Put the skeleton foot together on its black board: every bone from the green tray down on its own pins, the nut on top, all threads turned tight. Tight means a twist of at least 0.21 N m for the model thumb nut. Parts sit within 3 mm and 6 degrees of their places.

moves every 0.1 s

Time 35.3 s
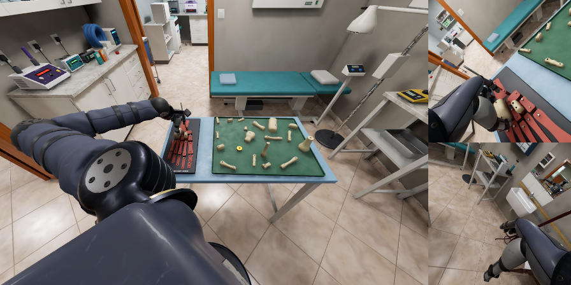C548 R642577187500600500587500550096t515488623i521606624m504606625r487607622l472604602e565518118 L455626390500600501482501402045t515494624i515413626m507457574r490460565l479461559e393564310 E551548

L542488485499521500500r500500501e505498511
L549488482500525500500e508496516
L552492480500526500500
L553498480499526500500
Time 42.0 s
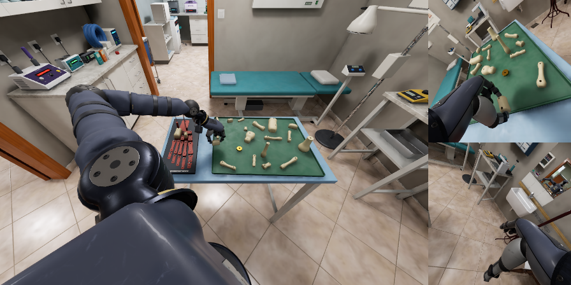C548 R642577187500600500587500550096t515488623i521606624m504606625r487607622l472604602e565518118 L500633373500600500401500484022t515479624i515428625m507457567r490460560l480461556e411556336 E551548

L482494507500527500500
L481495507500527500500
L481495507499527500500
L481495506499528500500
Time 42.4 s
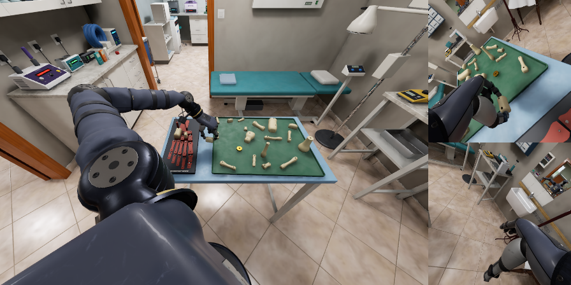C548 R642577187500600500587500550096t515488623i521606624m504606625r487607622l472604602e565518118 L493631375500600500402500519022t515479624i515428625m507457567r490460560l480461556e412556337 E551548

L481495506500528500500
L481495507500527500500
L481495507500527500500
L480496507500527500500
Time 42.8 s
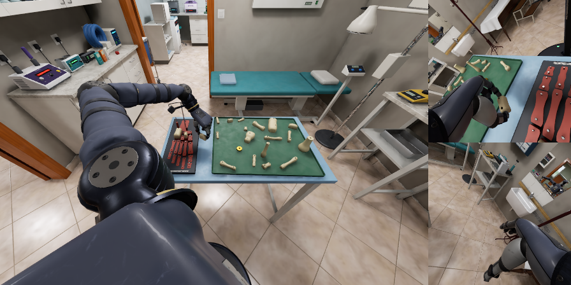C548 R642577187500600500587500550096t515488623i521606624m504606625r487607622l472604602e565518118 L483628378501600500420501560022t515479624i515428625m507457567r490460560l480461556e416555340 E551548

L480496507500527501500
L481495507500527501500
L481495506500527501500
L481496506500527501500
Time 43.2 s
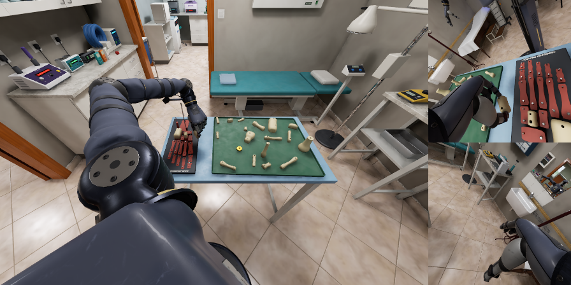C548 R642577187500600500587500550096t515488623i521606624m504606625r487607622l472604602e565518118 L475626381501600500450501587022t515479624i515428625m507457567r490460560l480461556e422554344 E551548

Re500500500 L480496507500527501500e514495509
L481496507500527501500
L483497507501525501500
L487506504500518501500
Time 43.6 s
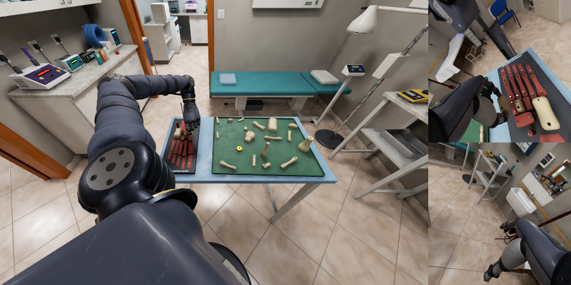C548 R642577187500600500587500550096t515488623i521606624m504606625r487607622l472604602e565518118 L467625384500600500485500599022t515479624i515428625m507457567r490460560l480461556e427553347 E551548

L492514502500511501500
L496513501
L499506501
hold
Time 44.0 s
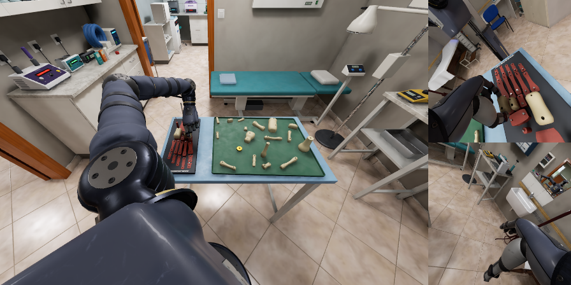C548 R642577187500600500587500550096t515488623i521606624m504606625r487607622l472604602e565518118 L466629384500600500492500600022t515479624i515428625m507457567r490460560l480461556e429554349 E551548

hold
L500501499
L500504499
L500505500
